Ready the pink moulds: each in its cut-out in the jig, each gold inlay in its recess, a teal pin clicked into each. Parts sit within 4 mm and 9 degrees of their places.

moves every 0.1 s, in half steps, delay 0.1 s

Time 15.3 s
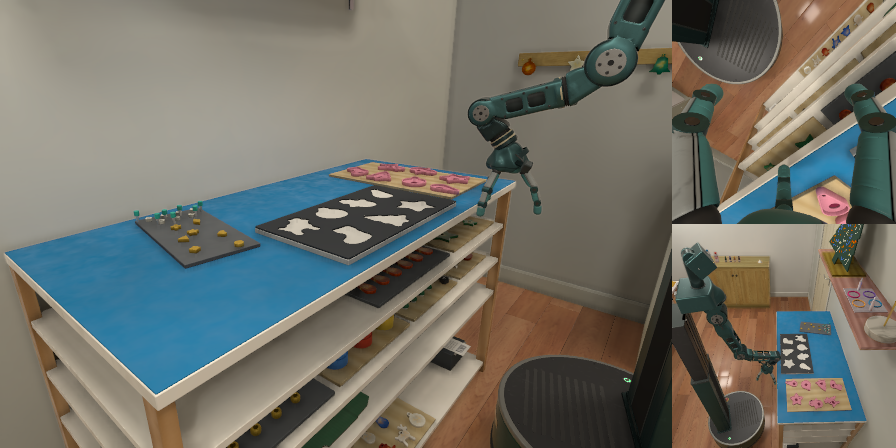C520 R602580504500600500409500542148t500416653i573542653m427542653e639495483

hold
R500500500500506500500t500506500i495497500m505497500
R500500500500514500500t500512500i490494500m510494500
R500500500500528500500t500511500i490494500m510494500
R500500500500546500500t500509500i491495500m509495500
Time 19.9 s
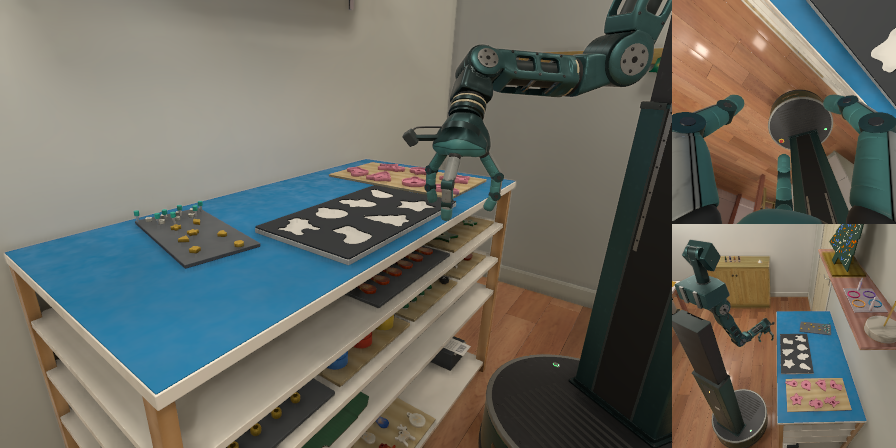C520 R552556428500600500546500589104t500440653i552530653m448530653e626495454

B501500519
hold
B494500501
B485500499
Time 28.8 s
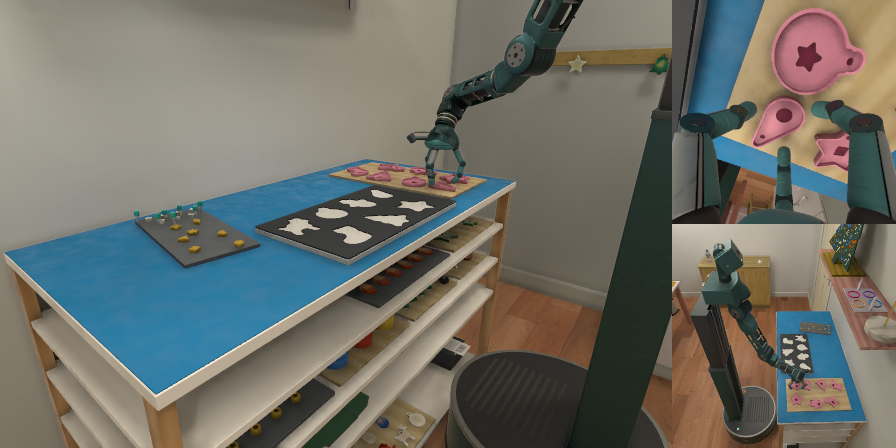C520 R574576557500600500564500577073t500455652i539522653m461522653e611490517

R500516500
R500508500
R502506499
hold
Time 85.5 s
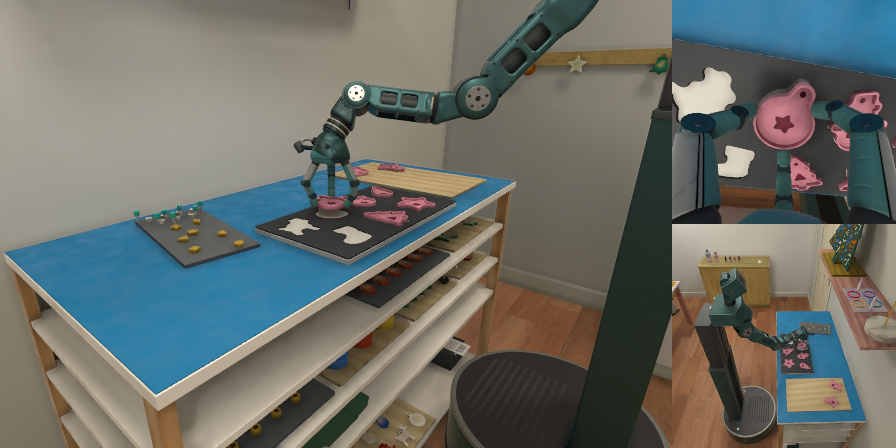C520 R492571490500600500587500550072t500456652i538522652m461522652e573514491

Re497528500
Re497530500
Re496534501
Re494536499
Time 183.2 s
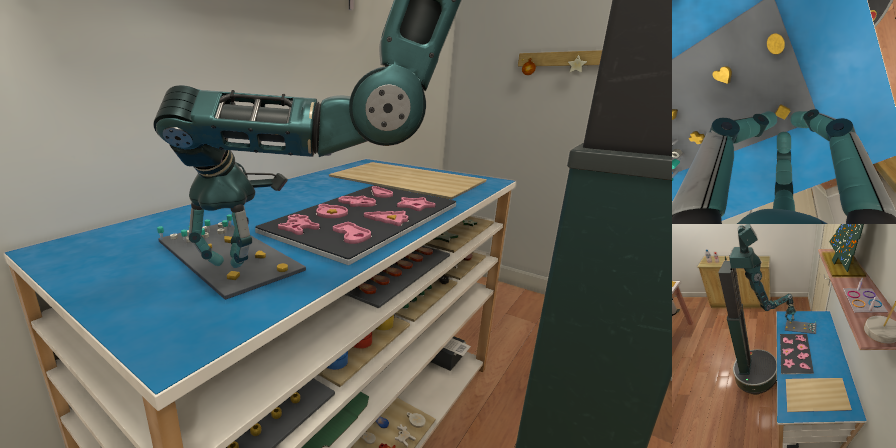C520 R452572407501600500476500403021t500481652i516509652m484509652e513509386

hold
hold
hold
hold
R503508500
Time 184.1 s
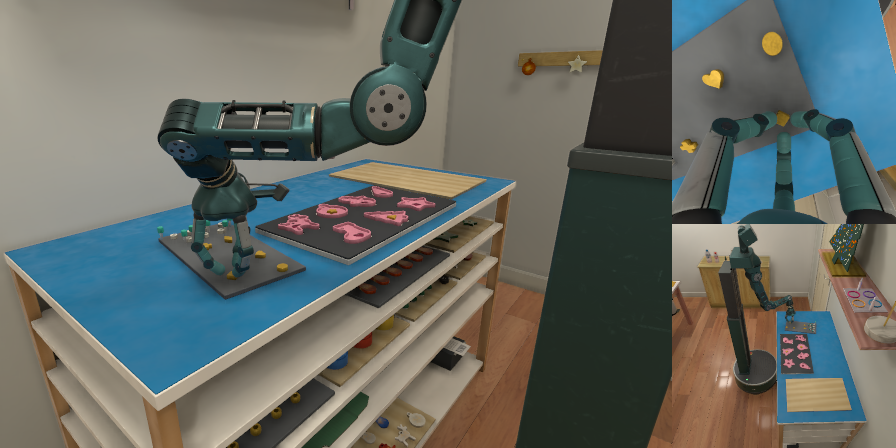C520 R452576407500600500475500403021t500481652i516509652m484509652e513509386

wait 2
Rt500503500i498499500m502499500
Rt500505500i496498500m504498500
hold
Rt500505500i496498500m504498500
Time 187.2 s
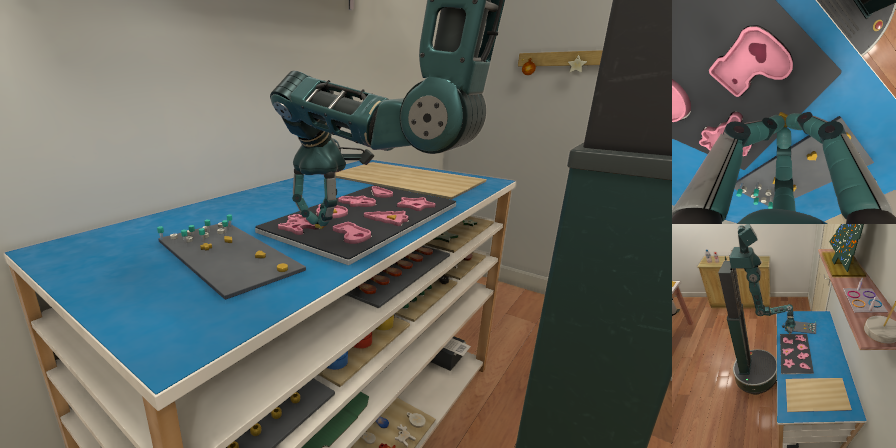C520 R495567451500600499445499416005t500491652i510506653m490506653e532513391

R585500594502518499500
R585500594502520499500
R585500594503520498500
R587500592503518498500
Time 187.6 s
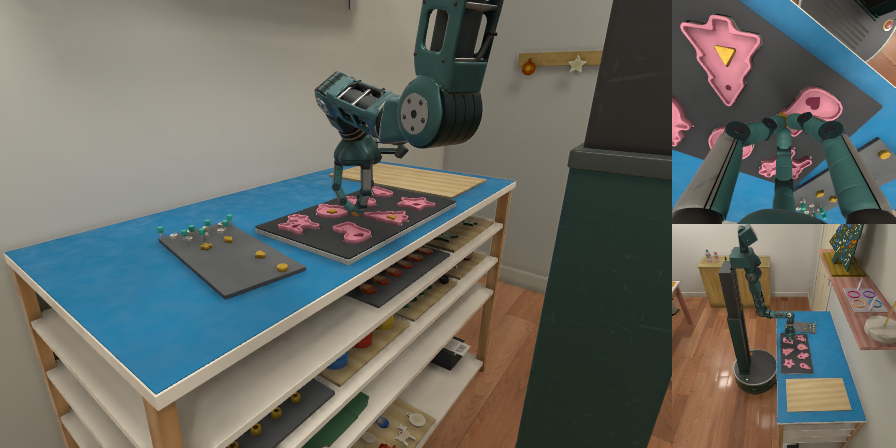C520 R512567469500600499435499424005t500491652i510506653m490506653e531512399

R587500592502518499500
R585500594502518499500
R585498594502518499500
R581498589502518499500
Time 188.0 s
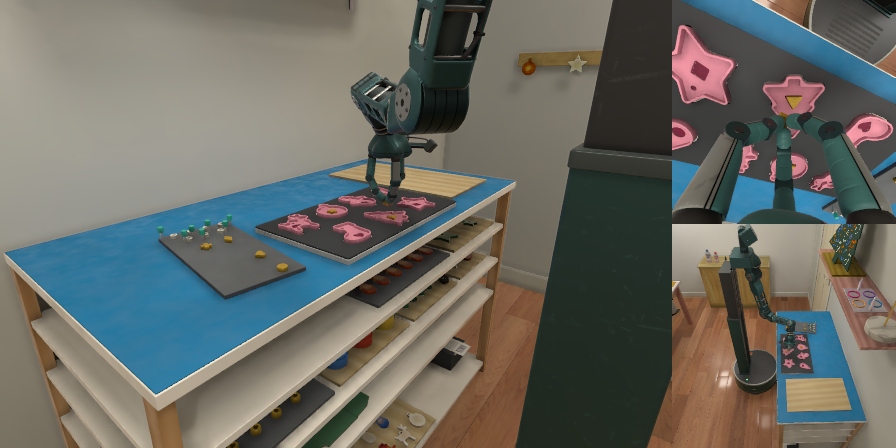C520 R531567488500600499426499433005t500491652i510506653m490506653e532508415

R572500581502516499500
R556508563502514499500
R537514542502510499500
R520516523
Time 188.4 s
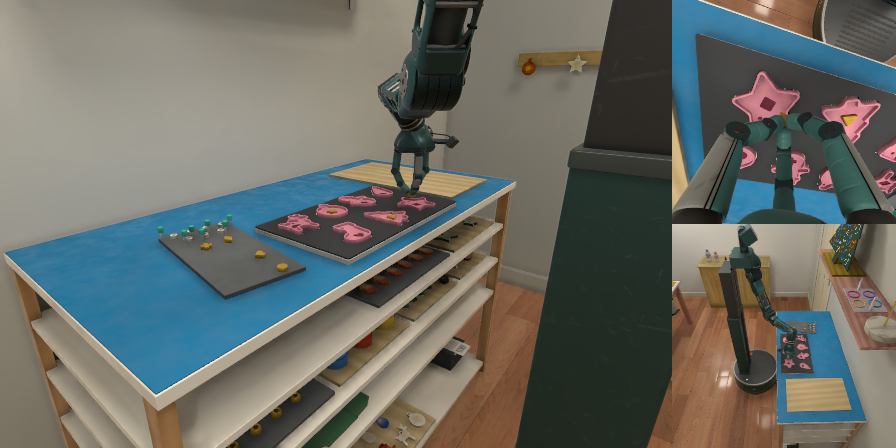C520 R545568503500600499418499442005t500491652i510506653m490506653e535501429

R506516508
R498510501
hold
hold
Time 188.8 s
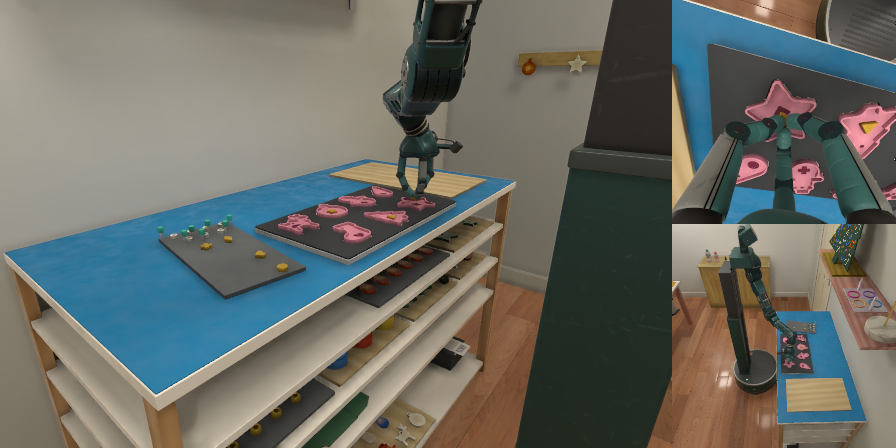C520 R547571505500600500418500443005t500491652i510506653m490506653e536500431

hold
hold
R500500500
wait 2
R503504500
R504508502
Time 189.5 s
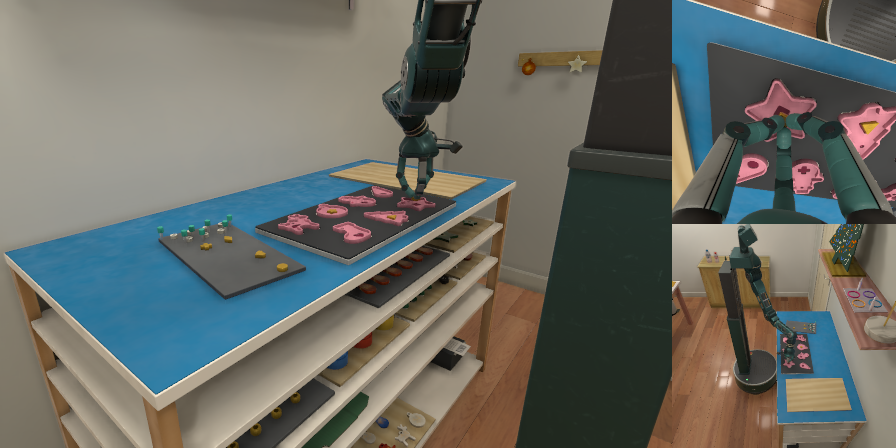C520 R547571505500600500418500443005t500491652i510506653m490506653e536500431

R504508502
R503508500
R502508499
R500508500
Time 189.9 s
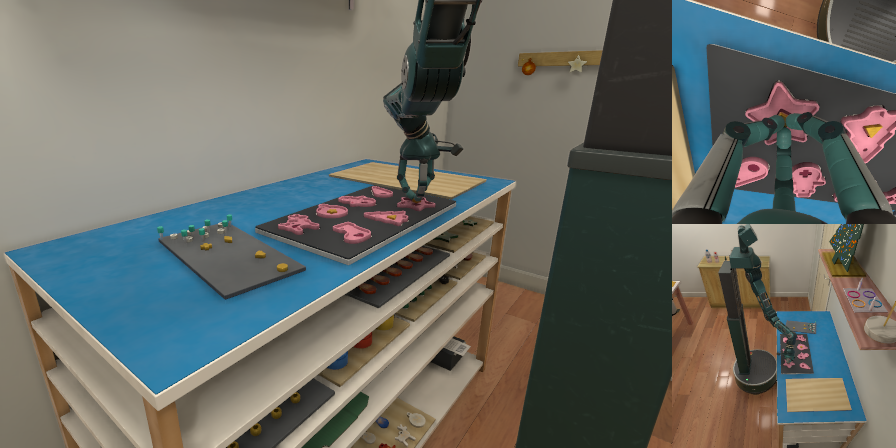C520 R548573506500600500418500443005t500491652i510506653m490506653e536499432

R500506500
R500504500
Rt500503498i493496496m507496496
Rt500498499i499499498m501499498
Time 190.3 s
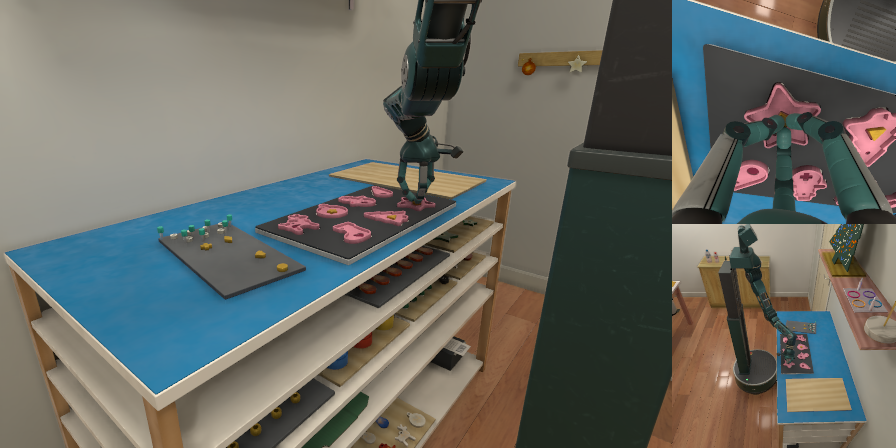C520 R548574506500600500418500443005t500491652i510506653m490506653e536499432

Rt500494500i502501499m498501499
Rt500494501i503502500m497502500
hold
Rt500498500i502501500
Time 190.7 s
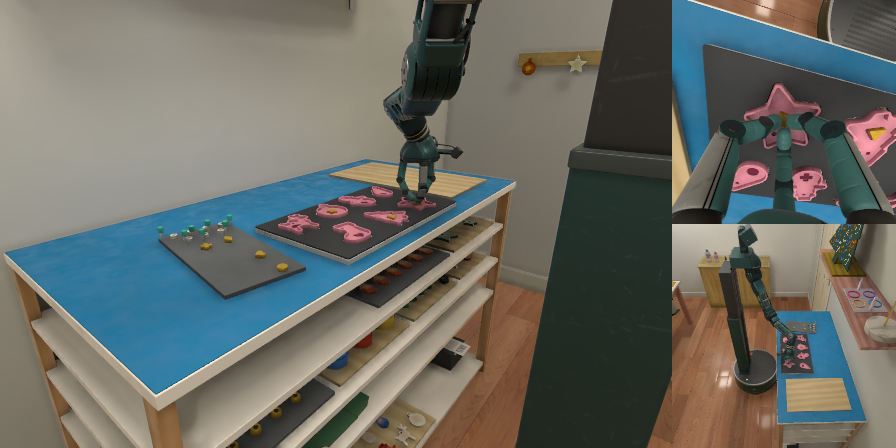C520 R548574506500600500418500443011t500486653i512507652m488507652e536499432

hold
Rt500498500i502501500m498501500
R500496500t500494500i506503500m495503500
R500492500m495503500
R499488498
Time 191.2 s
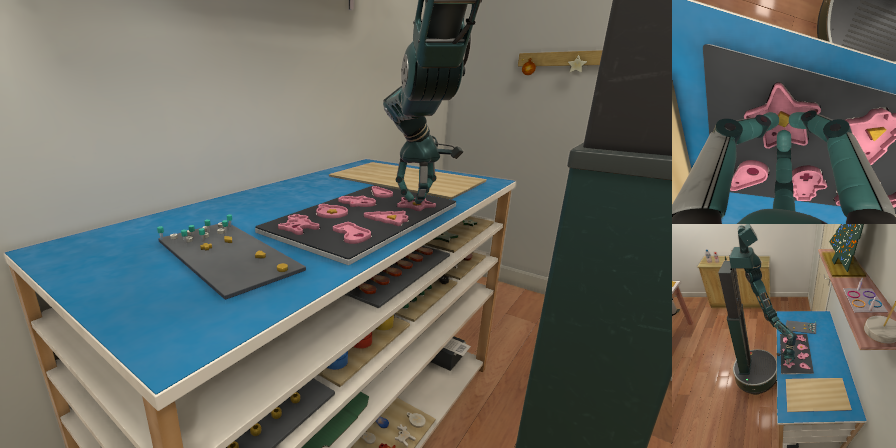C520 R548574506500600500418500443020t500481653i516509652m485509653e536499432

R499486498
R500490500
hold
hold
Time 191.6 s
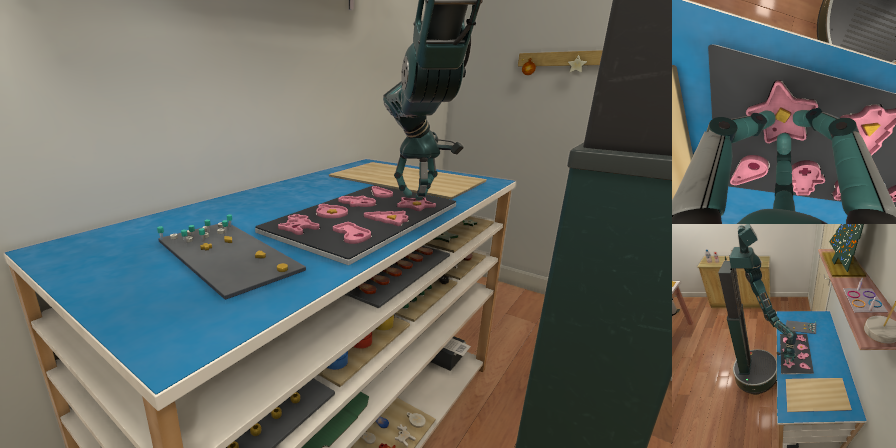C520 R547571506500600500418500443026t500479652i519511652m482511653e536500431

hold
R500490500t500501499i498499499m502499499
R499480498t500505498i494497497m506496497
R491478495500496500500t500501500i499500500m502499500
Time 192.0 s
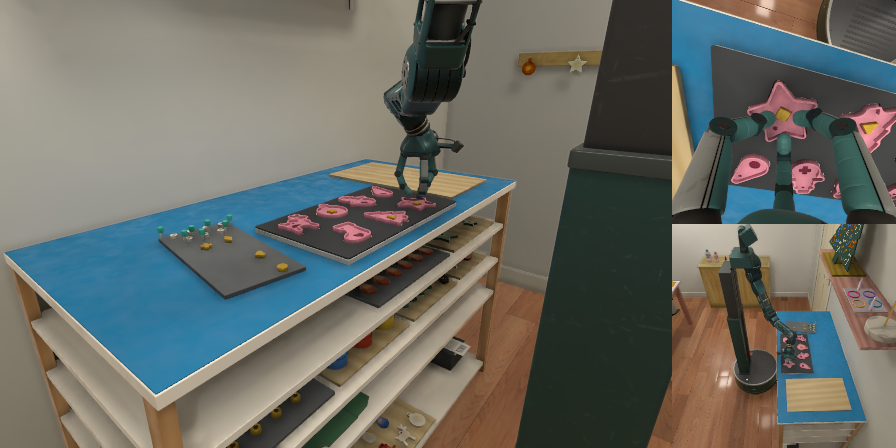C520 R548569506500600500418500443022t500480652i517510651m484510652e536500431

R476482488500490500500t500503499i497498499m504498498
R452490477500478500500t500504499i495497498m506497498
R429498461500468500500t500500501i500500501m499501501
R406500451500458500500t500500501i500500501m500500501
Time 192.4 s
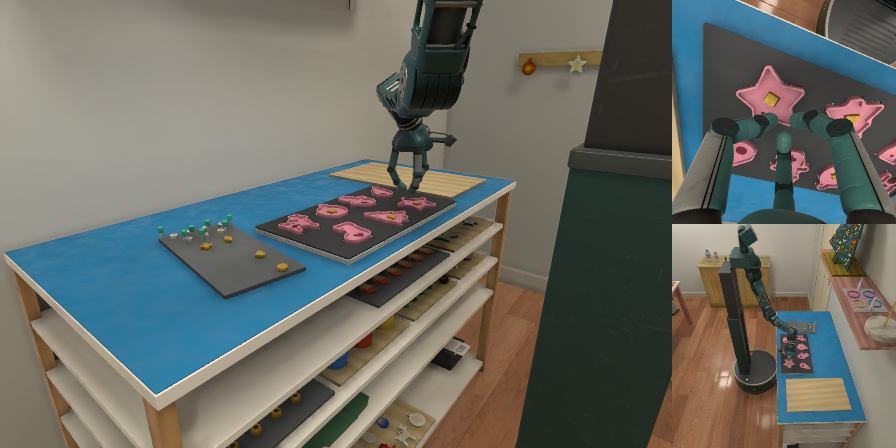C520 R538567501501600500428500431013t500484651i513507650m488507650e533504423

R392500442498452501500t500497501i503502502m496503502
R385500440498448501500i502501501
R384500438501448502500
R385500440500448503500
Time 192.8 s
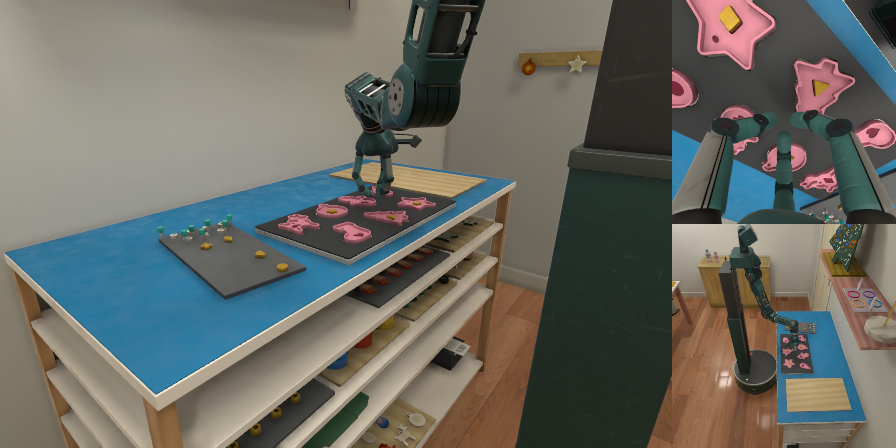C520 R513567488501600500458501409020t500481652i516509652m485509652e529509410

R385502440498448501500
R384500441498448501500
R384500438498448501500
R385500440500448503500
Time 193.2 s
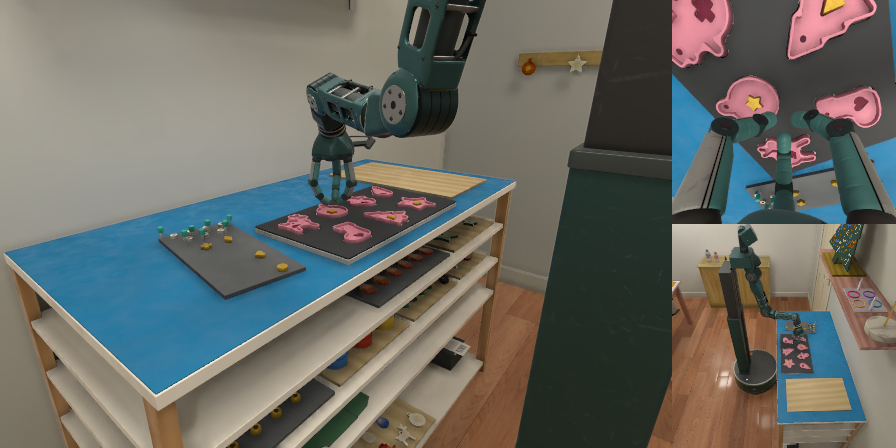C520 R488567475501600500497500400020t500481652i516509652m484509652e525510403

R385502440500448503500
R384500441498448501500
R382500439498448501500
R384500441498448501500
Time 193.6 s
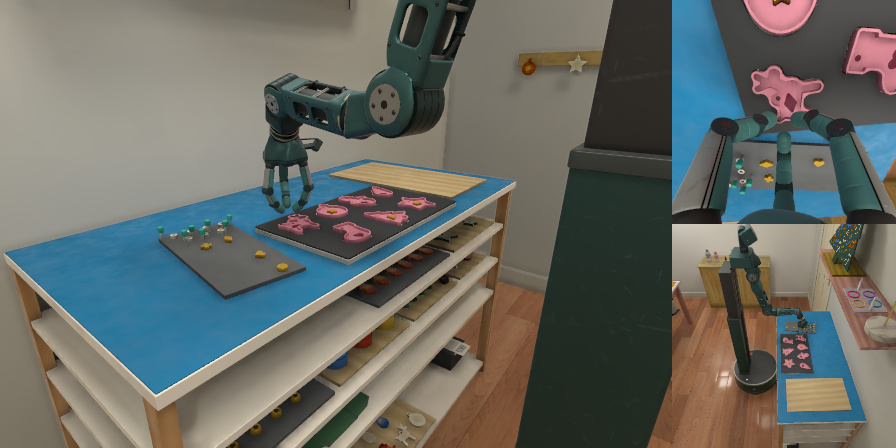C520 R463567462501600500535500406020t500481652i516509652m484509652e519509402

R388500443500450503500
R404500451500456503500
R424502460498466501500
R452512474498478501500
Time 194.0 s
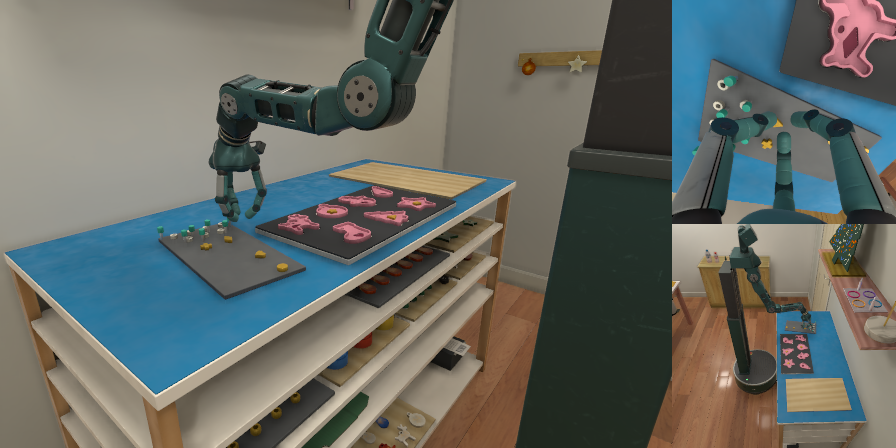C520 R442567451501600500564499423020t500481652i516509652m484509652e509506403

R475524487500488503500
R492528496
R498520501
R501510502
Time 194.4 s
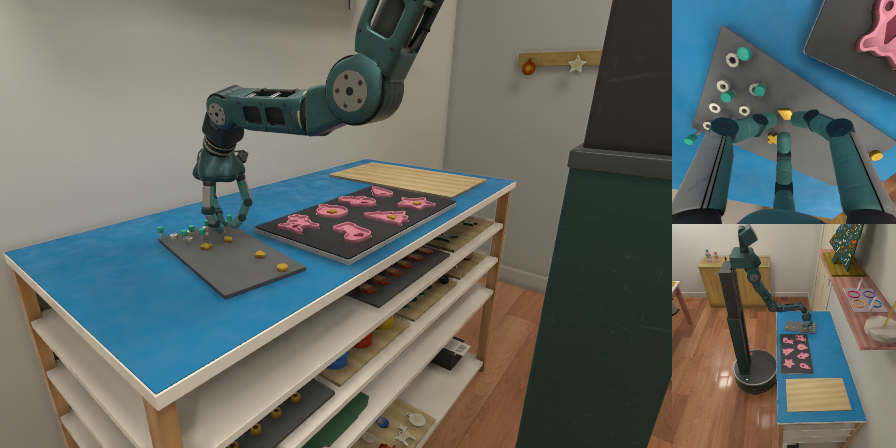C520 R439572449500600500568500427020t500481652i516509652m484509652e507505403

R500504500500500500500
hold
hold
hold
R504506502500498500500
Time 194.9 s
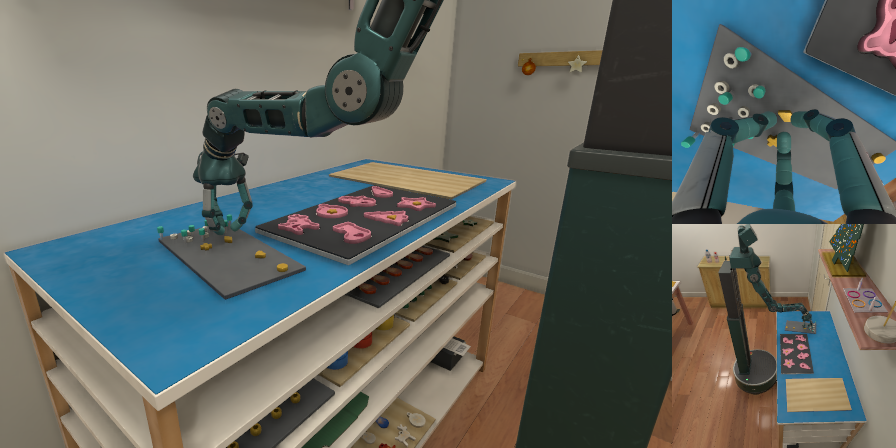C520 R438573449500600500568500427020t500481652i516509652m484509652e507505403

R506514501
R506518501500498500500
R503516500
R500508500
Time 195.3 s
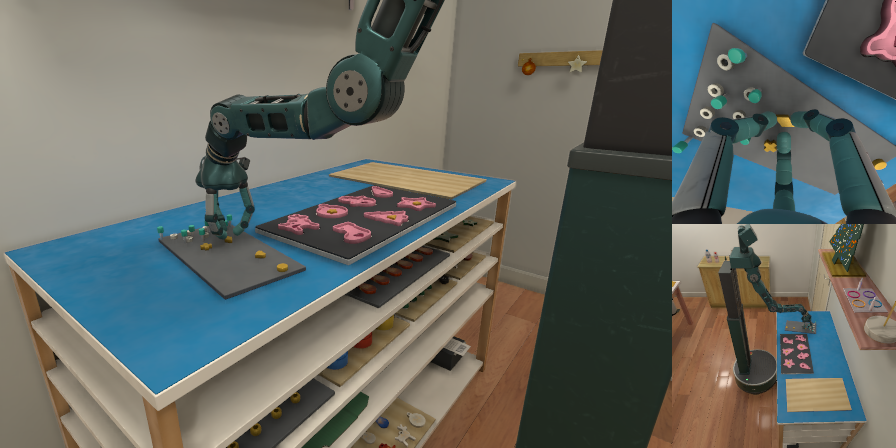C520 R439576449500600500569500428020t500481652i516509652m484509652e507505403

hold
hold
R500500500t500502500i498499500m502499500
Rt500504500i496498500m504498500
hold
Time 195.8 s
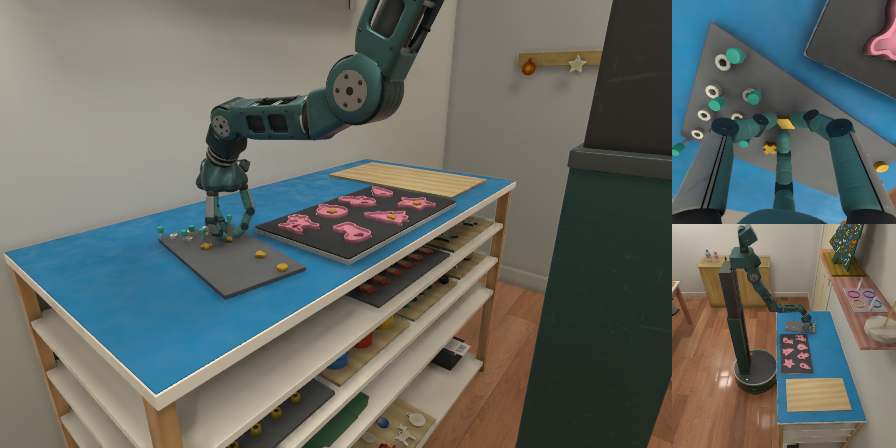C520 R439576449500600500569500428017t500483652i515508652m485508652e507505403

Rt500504500i496498500m504498500
Rt500504500i496498500m504498500
Ri496498500m504498500
Rt500504500i496498500m504498500
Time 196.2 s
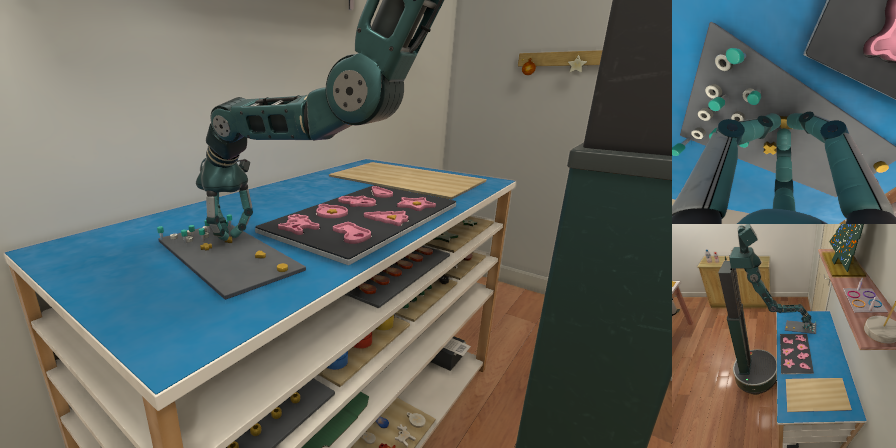C520 R439576449500600500569500428007t500488652i510506652m490506652e507505403

Rt500504500i496498500m504498500
Rt500499500i499499499m501499499
Rt500503498i495497497m505497497
Rt500506496i491495494m509495494
hold
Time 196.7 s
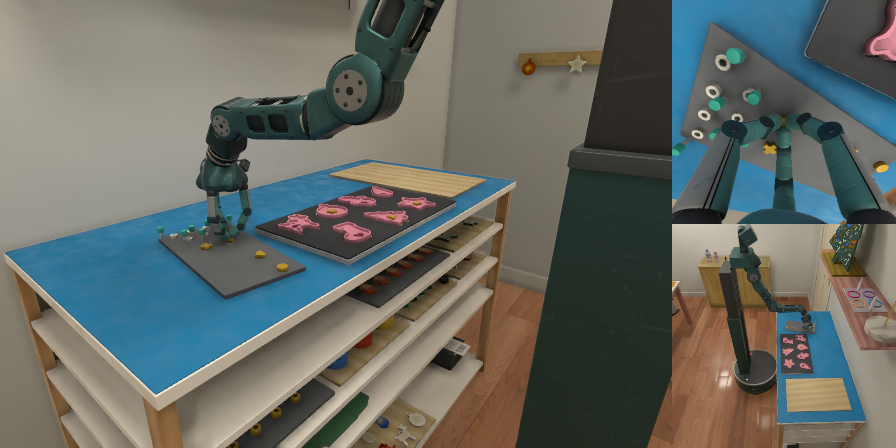C520 R439576449500600500569500428006t500488652i509505653m491505653e507505403

Rt500506497
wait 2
R500490500
R500480500
R504466502500504500500
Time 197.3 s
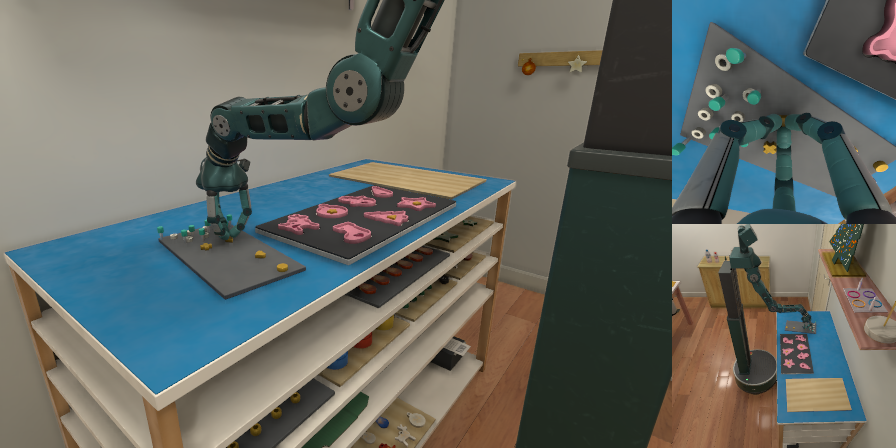C520 R439575449500600500569500428006t500488652i509505653m491505653e508505403

R511456504500512500500
R523464513500524500500
R535480519499538498500
R548492523499554498500
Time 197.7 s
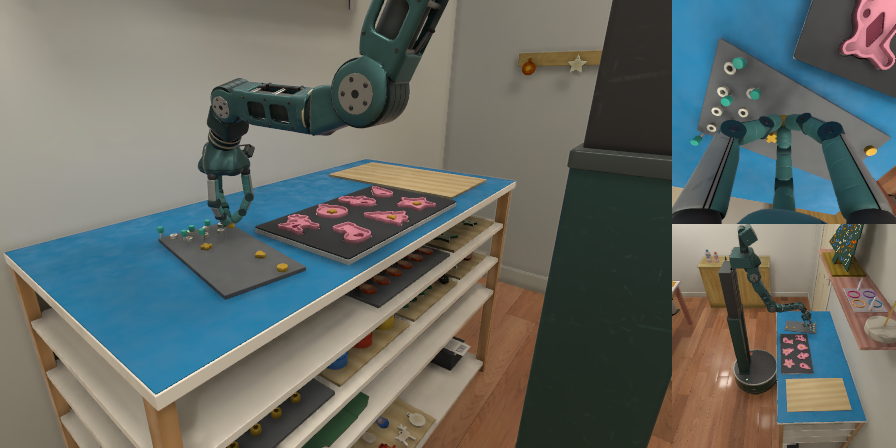C520 R443567451500600500559500419006t500488652i509505653m491505653e510507402

R558498529500564500500
R560500532500566500500
R560500532502568499500
R560500532502568499500
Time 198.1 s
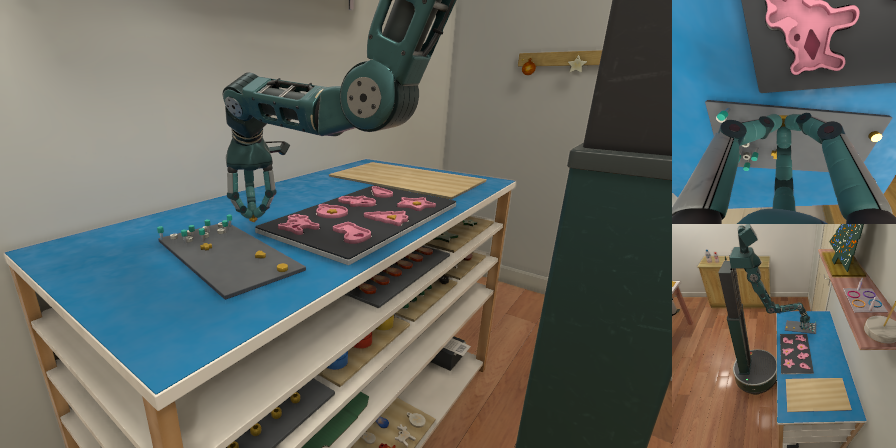C520 R455567457499600500516500401006t500488652i509505653m491505653e513507403

R562500531499568498500
R559500530499564498500
R552500528500558497500
R542508521502546499500
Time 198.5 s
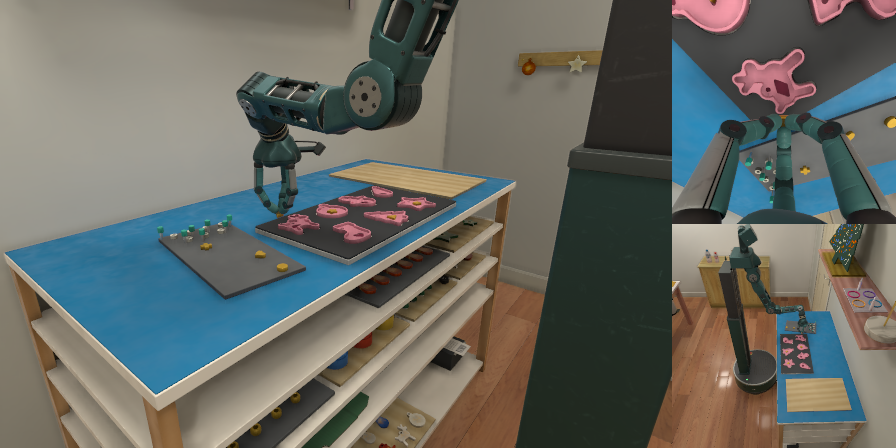C520 R468567464500600500467499406005t500488652i509505653m491505653e513507406

R528514514500532500500
R515518506499518498500
R504518502
R500512500
